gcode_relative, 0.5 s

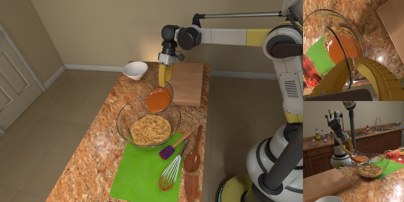R 567 311 231, -16 36 -92, 39 -83 -39, 6. Camera -96 683 858, 66 -29 -69, -50 -86 -12

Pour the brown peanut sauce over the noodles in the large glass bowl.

G91 G1 X9.5 Y18.3 Z1.9 A-14.9 B-7.1 C7.1 S0.4
